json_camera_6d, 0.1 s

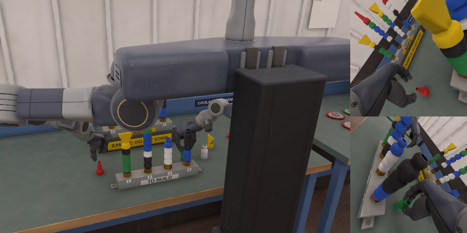R 37 132 1299, -8 86 50, -98 -16 10, 13, tips 15 30 124, 24 57 125, 6 58 125, -10 41 60, -21 40 55. L -295 144 1198, -12 83 54, -30 48 -82, 38, tips 15 -20 124, 24 -73 125, 7 -73 125, -10 -40 66, -22 -39 59. Base. Camera 1555, 2 -92 -40
{"right": {"position": [0.037, 0.132, 1.299], "rotation": [-0.167, 0.482, -0.860, -0.982, -0.157, 0.103], "gripper": 0.013, "thumb": [0.015, 0.030, 0.124], "index": [0.024, 0.057, 0.125], "middle": [0.006, 0.058, 0.125], "ring": [-0.010, 0.041, 0.060], "little": [-0.021, 0.040, 0.055]}, "left": {"position": [-0.295, 0.144, 1.198], "rotation": [0.945, 0.264, -0.195, -0.305, 0.483, -0.821], "gripper": 0.038, "thumb": [0.015, -0.020, 0.124], "index": [0.024, -0.073, 0.125], "middle": [0.007, -0.073, 0.125], "ring": [-0.010, -0.040, 0.066], "little": [-0.022, -0.039, 0.059]}, "base": [0.000, 0.000, 0.000]}

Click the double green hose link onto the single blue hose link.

{"right": {"position": [0.031, 0.096, 1.283], "rotation": [-0.185, 0.479, -0.858, -0.979, -0.164, 0.119], "gripper": 0.000, "thumb": [0.016, 0.044, 0.120], "index": [0.023, 0.049, 0.123], "middle": [0.005, 0.052, 0.123], "ring": [-0.010, 0.041, 0.058], "little": [-0.021, 0.040, 0.053]}, "left": {"position": [-0.294, 0.145, 1.198], "rotation": [0.945, 0.264, -0.195, -0.305, 0.483, -0.821], "gripper": 0.038, "thumb": [0.015, -0.020, 0.124], "index": [0.024, -0.074, 0.125], "middle": [0.007, -0.073, 0.125], "ring": [-0.010, -0.040, 0.066], "little": [-0.021, -0.040, 0.059]}, "base": [0.000, 0.000, 0.000]}
